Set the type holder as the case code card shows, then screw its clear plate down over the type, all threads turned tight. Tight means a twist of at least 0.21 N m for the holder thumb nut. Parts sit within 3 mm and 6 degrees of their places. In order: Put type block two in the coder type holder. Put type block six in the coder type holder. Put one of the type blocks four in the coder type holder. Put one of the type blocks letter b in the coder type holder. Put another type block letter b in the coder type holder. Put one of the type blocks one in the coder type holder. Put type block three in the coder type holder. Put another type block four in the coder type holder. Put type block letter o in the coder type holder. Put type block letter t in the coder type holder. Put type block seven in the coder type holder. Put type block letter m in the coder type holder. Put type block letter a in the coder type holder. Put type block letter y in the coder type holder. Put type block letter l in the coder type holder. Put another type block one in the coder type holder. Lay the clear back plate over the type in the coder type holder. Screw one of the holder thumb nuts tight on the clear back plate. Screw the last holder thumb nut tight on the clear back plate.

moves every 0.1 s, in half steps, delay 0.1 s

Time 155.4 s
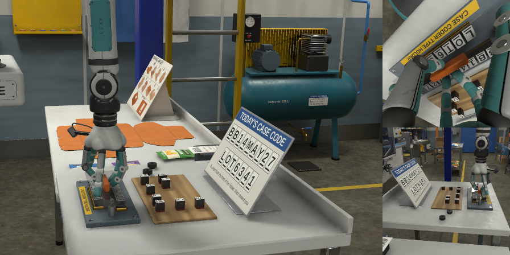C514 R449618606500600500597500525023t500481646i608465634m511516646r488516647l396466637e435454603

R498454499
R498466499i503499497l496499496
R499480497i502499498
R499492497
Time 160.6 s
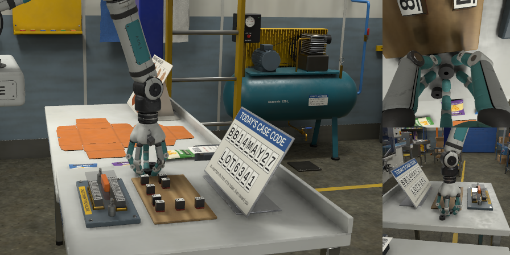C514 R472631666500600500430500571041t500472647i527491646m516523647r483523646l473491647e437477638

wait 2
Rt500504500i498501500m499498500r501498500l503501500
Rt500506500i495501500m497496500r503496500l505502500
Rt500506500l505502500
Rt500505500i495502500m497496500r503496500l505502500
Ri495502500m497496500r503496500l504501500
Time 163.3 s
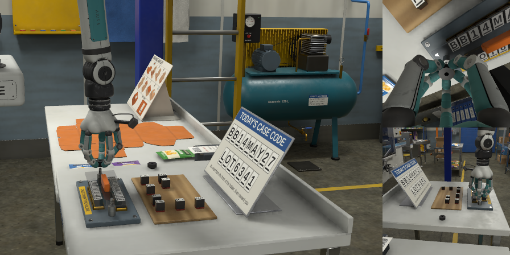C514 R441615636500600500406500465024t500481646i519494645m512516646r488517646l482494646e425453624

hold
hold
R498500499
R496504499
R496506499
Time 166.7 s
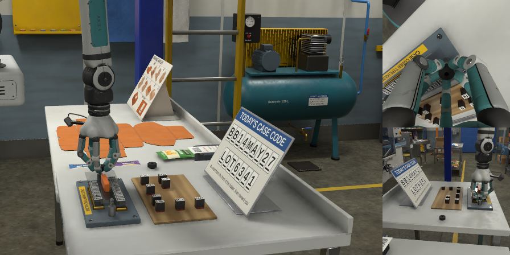C514 R441619636500600500599500516023t500481646i519494645m512516646r488516645l482494645e427456626

R499498497502610501500
R499498497503610499500
R501498498500608500500
R499498497500604500500
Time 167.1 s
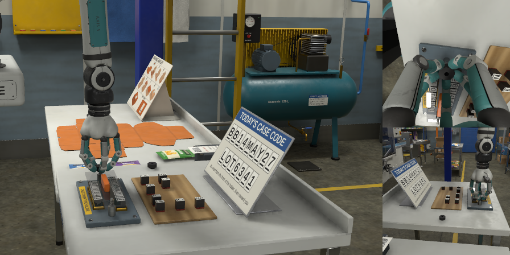C514 R441619636500600501579501439023t500481646i519494645m512516646r488516645l482494645e427456626

R499498497500602500500
R499498497500602500500
R499498497500600500500
R499498497500600500500
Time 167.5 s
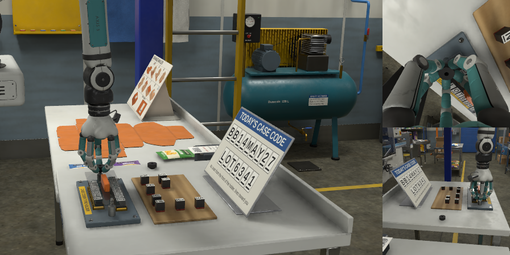C514 R441619636500600501515501401023t500481646i519494645m512516646r488516645l482494645e427456626

R499498496500600500500
R499498496500600500500
R499498497498576499500
R499498497498536499500
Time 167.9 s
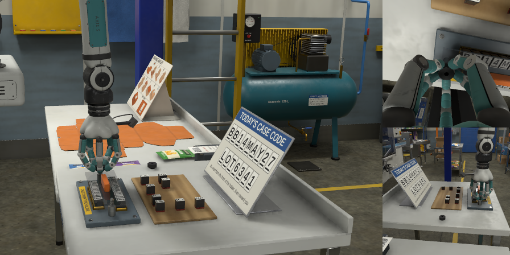C514 R441619636500600501444501417023t500481646i519494645m511516646r488516645l482494645e427456626

hold
hold
Ri486507492m489486490r512487490l516503491
R498498495500498500500t500507497i493504497m495493496r506494496l508502497
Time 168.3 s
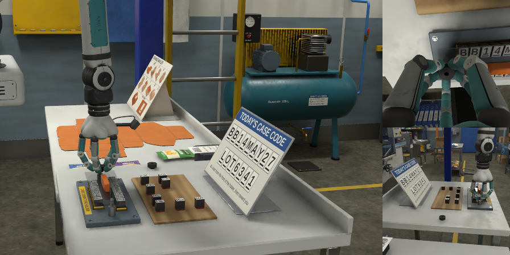C514 R441619636500600500432500427023t500481646i519494645m512516646r488516645l482494645e427456626

R498498495500496500500t500499500i499500500m500500501r500499500l501500500
R499498497500496500500i501500500m500501500r500501500l499500500
R499500497500492500500
R499500497500472500500t500500499i501500499m501501499r500501499l500500499
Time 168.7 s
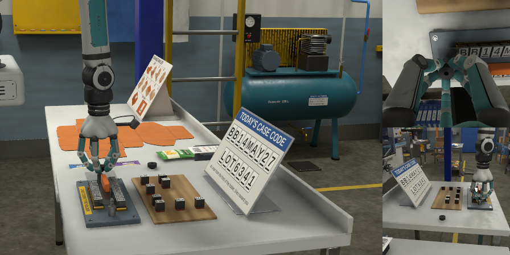C514 R441619636500600500434500425027t500479647i520493646m512517646r487518646l480493646e427456626

R499498497500450500500t500499499i501500499l499500499
R499498497500426500500t500497500i504499500m503503500r498503500l497499500
R499498497500408500500t500497500i503499500l496499500
R499498497502402501500i501500500r499502500l498499500
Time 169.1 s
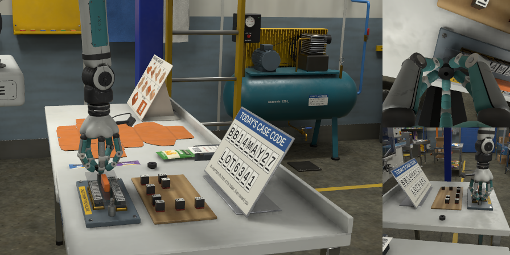C514 R441619636500600500471500404031t500477646i522492645m514519646r486519646l478493646e427456626

R499498497502400501500t500498500i501500500r500501500l498500500
R499498497500396500500i501500501
R499498497500394500500i502500501m501501501r499501501l498500501
R499498497500394500500
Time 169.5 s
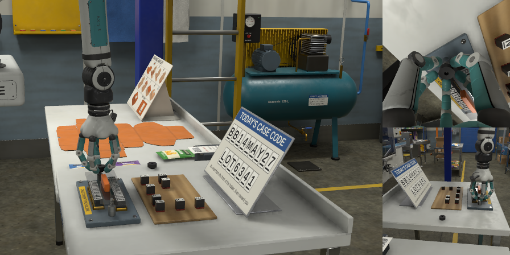C514 R441619636500600500544500410035t500474646i524492646m515521646r485521646l476492646e427456626

R499498497500396500500
R499498497500394500500t500499500
R501498498500392500500
R501498498500390500500
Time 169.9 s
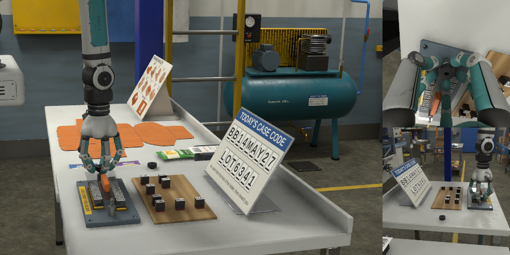C514 R441619636500600500595500468037t500474646i525492646m516521647r484521646l475492647e427456626

R499498497499390502500
R499498497499390502500
R499500497500390500500
R499500497502390501500
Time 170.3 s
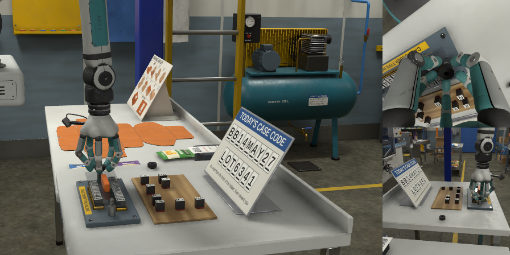C514 R441619636500600499588501547037t500473646i525492646m516521647r484521646l475492647e427456626

R499498497500390500500
R501498498500384500500
R498498499500386500500
R499498497500390500500
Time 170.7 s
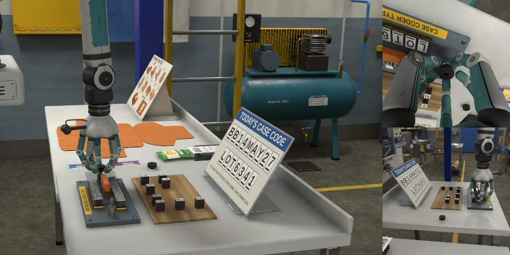C514 R441619636500600499525501597037t500473646i525492646m516521647r484521646l475492647e427456626

R499498497500392500500
R499498497500392500500
R499498497500394500500
R499498497500394500500
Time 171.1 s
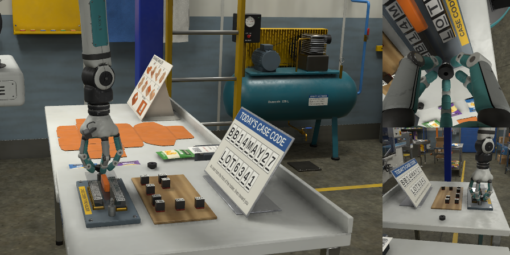C514 R441619636500600499447501585037t500473646i525492646m516521647r484521646l475492647e427456627

R499498497502396501500
R499498497502398501500
R499498497500396500500
R499498497500398500500
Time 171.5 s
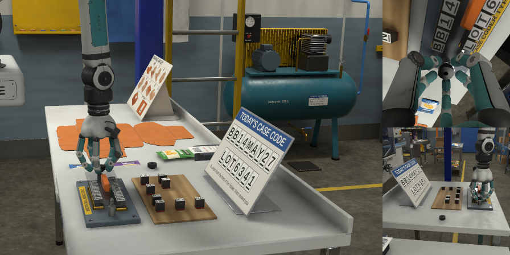C514 R441619636501600500403501525037t500473646i525492646m516521647r484521646l475492647e427456626

R499498497500400500500
R499498497500422500500
R499498497500460500500
hold
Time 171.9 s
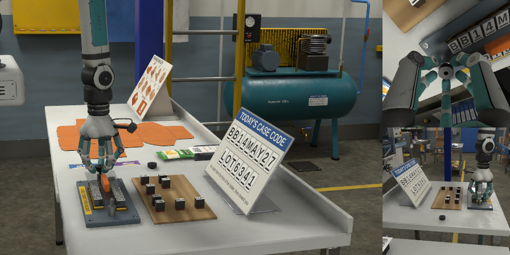C514 R441619636501600500407501463037t500473646i525492646m516521647r484521646l475492647e427456626

hold
R499498497502504501500t500501500i499500500m499498500r501499500l502500500
Rt500504500i496501500m497496500r503496500l505501500
R499498497500504500500m497496500
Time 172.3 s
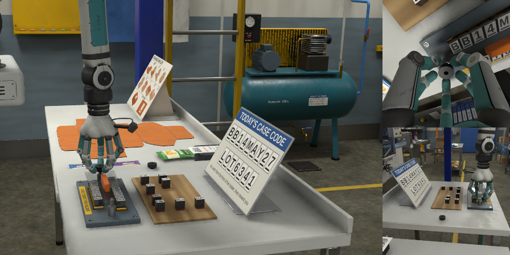C514 R441619636501600500407501462036t500474646i524492646m515521647r485521647l476492647e427456626

R499498497500508500500t500504501i496501501m496495500r503496500l505502500
R501498498500528500500t500504501i496501501r502497500
R499498497500550500500t500502499i497501498m497496498r502497498l504501498
R499500497500572500500t500506495i491503494m493491493r506492494l511503494
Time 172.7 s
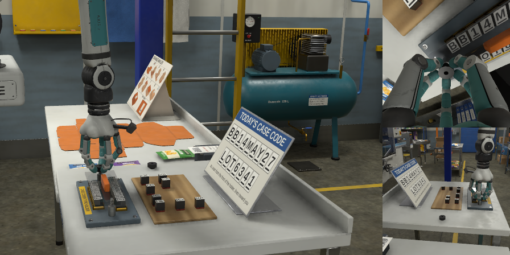C514 R441619636500600500403500476027t500478647i520493647m513517648r488517647l480494647e427456626

R499500497500590500500t500509494i487504492m490488491r508488492l515504492
R499498497500600500500t500510495m491489492l514504492
R499496497500602500500t500511495i486506492m490487491r508487492l517504491
R499496497500602500500t500512494i484506491m489485490r509485491l519505489
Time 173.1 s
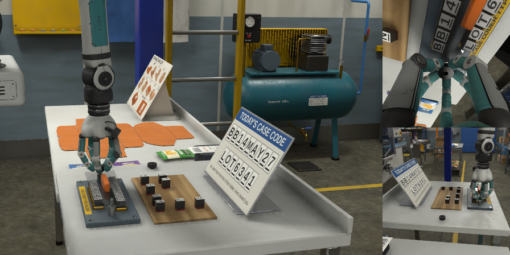C514 R441619636500600500409500542024t500479646i518493645m512515646r489516645l481494646e427456627

R499496497500604500500m489485489r509485490
R499496497500606500500i485506491
R499496496500606500500t500512493
R499496496500608500500
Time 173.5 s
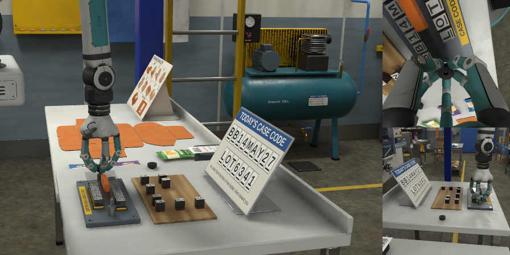C514 R441619636500600499464500593023t500479646i518493645m511515646r489516645l481494646e427456627

R499496497500608500500
R499496497500610500500
R499496496500612500500
R499496496500614500500r508484491l519504489
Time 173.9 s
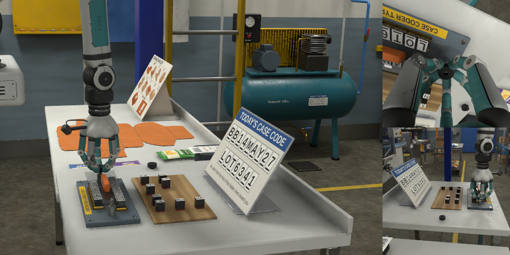C514 R441619636500600500543501590023t500479645i518494645m511515646r489516645l482494646e427456627

R497496497500614500500
R497496497500614500500
R497496497500612500500
R497496497500610500500
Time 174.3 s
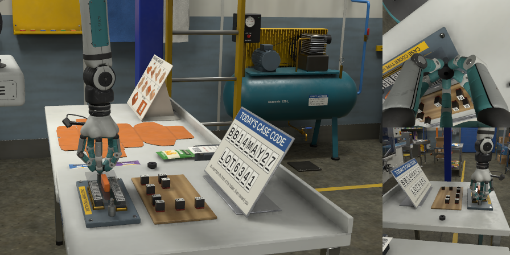C514 R441619636500600500596501528023t500479645i518494645m511515646r489516645l482494646e427456626

R497496497500608500500t500512494i486507492r508483490
R497496497500608500500
R497496497500608500500
R497496497500606500500
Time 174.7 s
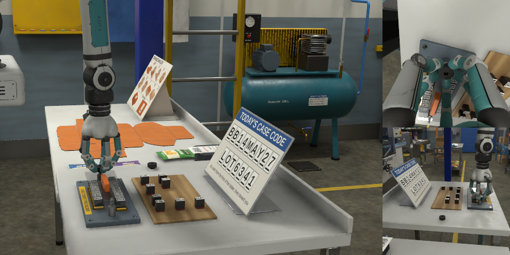C514 R441619636500600500587500450023t500479645i519494645m511515646r489516645l482494646e427456626

R497496497500604500500
R499496497501604498500
R499496497501604498500
R498496499500602500500
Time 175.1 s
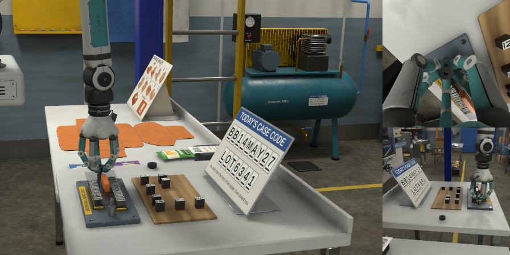C514 R441619636500600500527500404023t500479645i519494645m511515646r489515645l482493646e427456626

R498496499500600500500
R498496499500598500500
R498496499501594498500
R499496497501562498500i485505491r508484490
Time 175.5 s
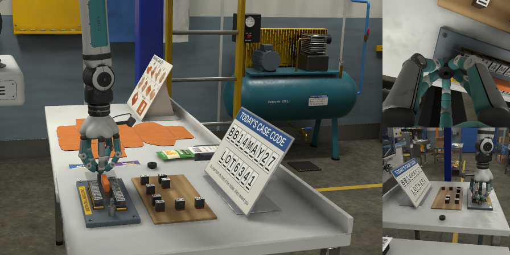C514 R441619636500600500455500411023t500479645i519494645m511515646r489515645l482493646e427456626

R499496497500524500500
Rt500511494i488504493m491487491r506486492l516505490
Rt500509496i491504496m493490494r504489495l513504493
Rr504489494
